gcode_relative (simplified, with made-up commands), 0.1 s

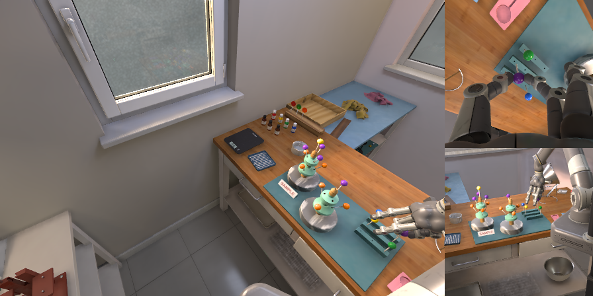R 555 -320 142, 1 5 -100, -8 100 5, 18, tips 0 -22 175, 30 97 176, 0 19 178, -30 98 175. Base. Camera 16 188 872, 66 28 -70, 39 -92 0

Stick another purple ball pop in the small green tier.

G91 G1 X-2.6 Y13.0 Z8.4 A0.9 B-1.3 C0.0 S3.3
